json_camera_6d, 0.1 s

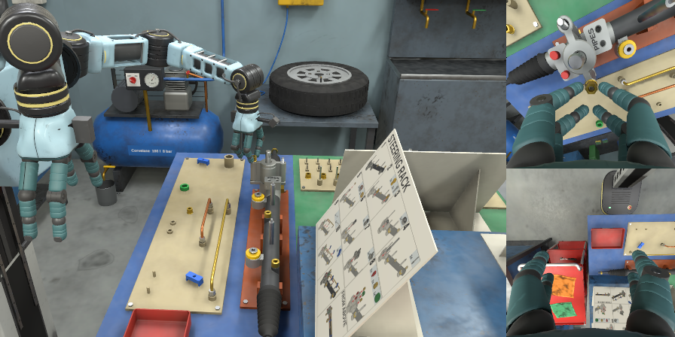R -252 45 647, 0 88 48, 6 -47 88, 112, tips 19 -66 131, 19 66 131, -19 66 131, -19 -66 131. L -14 -40 1355, 1 88 47, -45 43 -79, 20, tips 19 18 131, 19 -18 131, -19 -10 128, -19 11 128. Base. Camera 757, 0 -88 -47
{"right": {"position": [-0.252, 0.045, 0.647], "rotation": [-0.998, -0.030, 0.053, 0.061, -0.474, 0.878], "gripper": 0.112, "thumb": [0.019, -0.066, 0.131], "index": [0.019, 0.066, 0.131], "middle": [-0.019, 0.066, 0.131], "ring": [-0.019, -0.066, 0.131]}, "left": {"position": [-0.014, -0.040, 1.355], "rotation": [0.893, 0.208, -0.398, -0.449, 0.425, -0.786], "gripper": 0.020, "thumb": [0.019, 0.018, 0.131], "index": [0.019, -0.018, 0.131], "middle": [-0.019, -0.010, 0.128], "ring": [-0.019, 0.011, 0.128]}, "base": [0.000, 0.000, 0.000]}

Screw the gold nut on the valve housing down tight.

{"right": {"position": [-0.252, 0.045, 0.647], "rotation": [-0.998, -0.030, 0.054, 0.061, -0.474, 0.878], "gripper": 0.112, "thumb": [0.019, -0.066, 0.131], "index": [0.019, 0.066, 0.131], "middle": [-0.019, 0.066, 0.131], "ring": [-0.019, -0.066, 0.131]}, "left": {"position": [-0.017, -0.034, 1.344], "rotation": [0.970, -0.120, 0.212, 0.244, 0.461, -0.853], "gripper": 0.021, "thumb": [0.019, 0.019, 0.131], "index": [0.019, -0.019, 0.131], "middle": [-0.019, -0.015, 0.130], "ring": [-0.019, 0.015, 0.130]}, "base": [0.000, 0.000, 0.000]}
